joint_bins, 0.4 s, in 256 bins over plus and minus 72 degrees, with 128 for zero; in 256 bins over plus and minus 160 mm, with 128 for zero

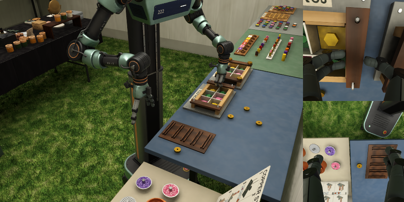R joints -28 33 132 29 -98 -91, 269 -309 192, 0 0 -100, -38 92 0, 126, tips 0 -75 146, 12 74 147, -12 74 147. L joints -39 23 112 19 -72 -61, 194 328 51, -1 0 -100, -35 94 0, 34, tips 0 28 129, 12 -23 131, -12 -23 131. Torso joints 931. Base. Camera 1067 -865 881, -67 51 -55, 62 78 -4

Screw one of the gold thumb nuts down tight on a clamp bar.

128 128 128 128 128 128 255 128 128 128 128 128 128 128 128 128 121 144 149 137 118 144 87 128 129 128 128 125 128 128 125 128 128 128 128 128
